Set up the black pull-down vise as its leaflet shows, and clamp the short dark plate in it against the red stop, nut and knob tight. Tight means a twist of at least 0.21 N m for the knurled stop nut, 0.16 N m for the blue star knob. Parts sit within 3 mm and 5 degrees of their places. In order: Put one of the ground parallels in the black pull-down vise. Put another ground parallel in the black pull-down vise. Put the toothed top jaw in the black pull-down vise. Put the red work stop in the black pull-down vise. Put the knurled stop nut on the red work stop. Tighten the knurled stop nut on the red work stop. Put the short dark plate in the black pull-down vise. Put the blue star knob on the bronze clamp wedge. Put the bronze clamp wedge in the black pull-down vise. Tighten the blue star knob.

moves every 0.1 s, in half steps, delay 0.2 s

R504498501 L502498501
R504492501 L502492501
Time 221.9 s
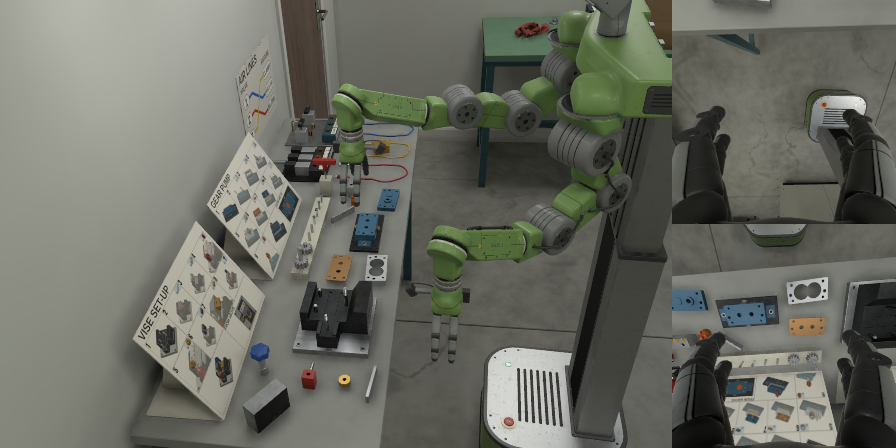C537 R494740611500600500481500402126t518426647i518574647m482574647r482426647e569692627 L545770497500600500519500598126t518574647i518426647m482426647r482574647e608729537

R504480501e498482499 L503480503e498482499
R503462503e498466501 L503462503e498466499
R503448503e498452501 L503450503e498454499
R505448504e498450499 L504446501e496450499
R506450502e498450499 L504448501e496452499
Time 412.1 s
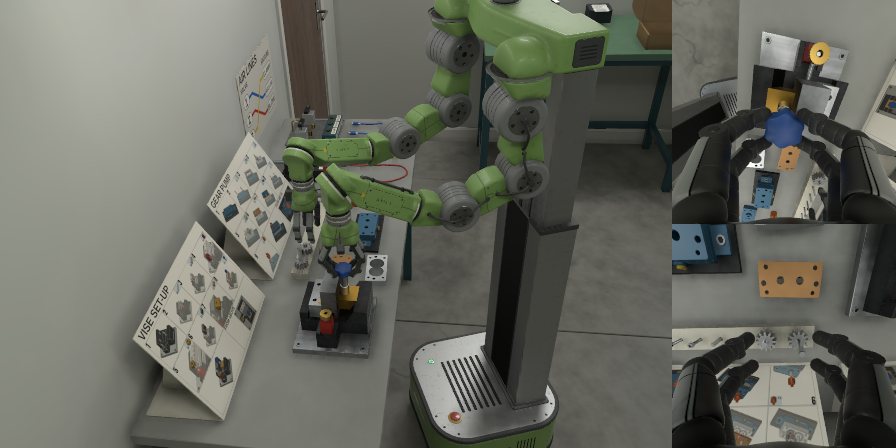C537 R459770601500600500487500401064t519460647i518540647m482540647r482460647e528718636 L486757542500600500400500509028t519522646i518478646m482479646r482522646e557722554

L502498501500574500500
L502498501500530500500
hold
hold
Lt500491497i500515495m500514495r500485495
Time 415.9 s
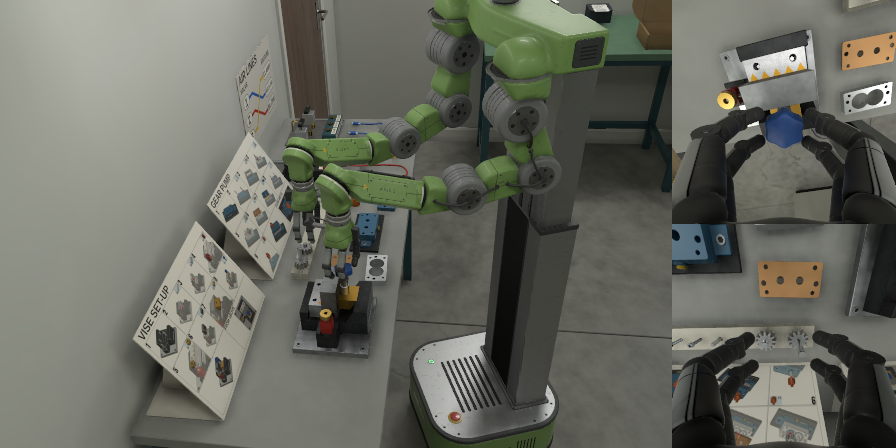C537 R459770601500600500487500401064t519460647i518540647m482540647r482460647e528718636 L486757542500600500534500594044t519530646i518470646m482470646r482530646e560710555

L504498501500504500500t500499500i500502500m500502500r500498500
Lt500493500i500508500m500508500r500492500
L502498501500504500500t500489500i500511500m500511500r500489500
L501500502500512500500t500493500i500507500m500507500r500494500
Re498498499 L501500502500550500500t500498499i500505498m500506498r500494498e494516500
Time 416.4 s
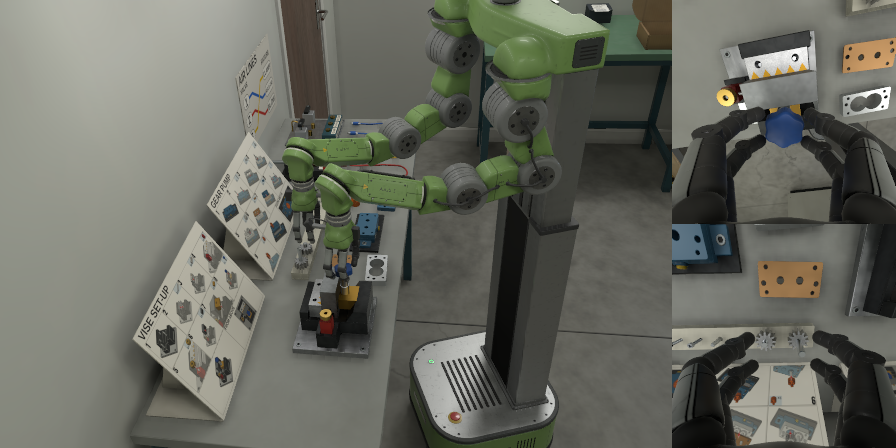C537 R459770601500600500487500401064t519460647i518540647m482540647r482460647e528718636 L486757542500600500533500595040t519528646i518472646m482472646r482527646e561710555

L502500501500590500500t500492497i500514495m500513495r500485495
L502500501500612500500t500487495i500522491m500522491r500478491
L502498501500616500500i500521492m500520492
L502498501500616500500m500519493
L502498501500616500500t499488496i500519493e496504499
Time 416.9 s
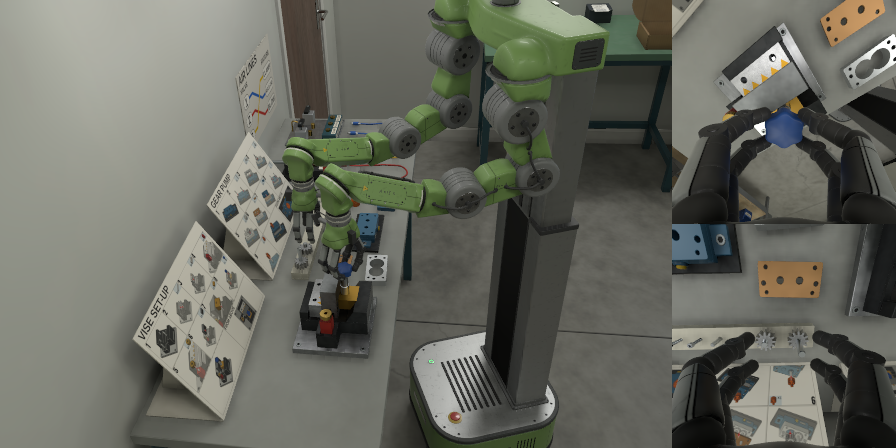C537 R459770601500600500487500401064t519460647i518540647m482540647r482460647e528718636 L486757542500600500583500556028t519522645i518478645m482479645r482522646e560714555

L502498501500618500500
L502498501500618500500e496500499
L502498501500616500500
L502498501500616500500e496500501
Re496508499 L504498501500618500500e498496499
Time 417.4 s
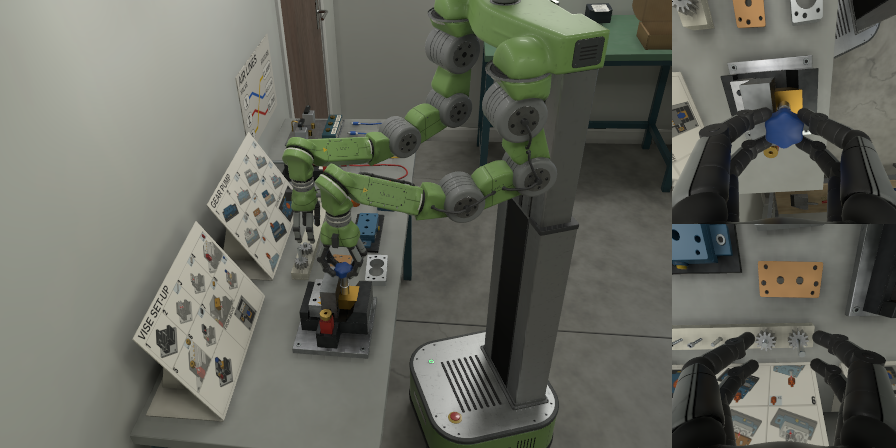C537 R459770601500600500487500401064t519460647i518540647m482540647r482460647e528717636 L486757542500600500594500466028t519522645i518478645m482479645r482521646e559716555

L504498501500618500500
L502498501500616500500e494502498
L502498501500618500500e496498499
L504498501500618500500e496496499
L502498501500618500500e496500499
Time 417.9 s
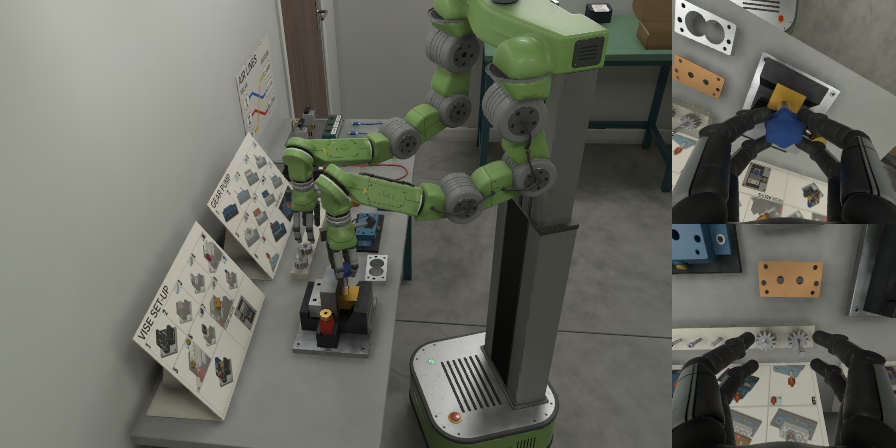C537 R459770601500600500487500401064t519460647i518540647m482540647r482460647e528718636 L486757542500600500518500402028t519522645i518478645m482479645r482521646e559716555

L502498501500616500500e496500499
L502498501500612500500e498498499
L502498501500598500500
L502498501500582500500
L502498501499572502500
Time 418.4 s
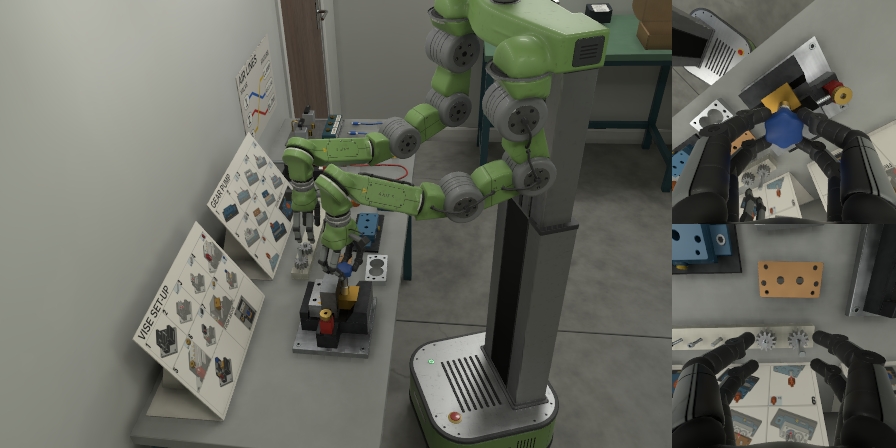C537 R459770601500600500487500401064t519460647i518540647m482540647r482460647e528718636 L486757542500600500425500434028t519522645i518478645m482479645r482521646e559716555

L502498501499568502500
L502498501500568500500
L502498501500564500500
L502498501500542500500
Li500521492
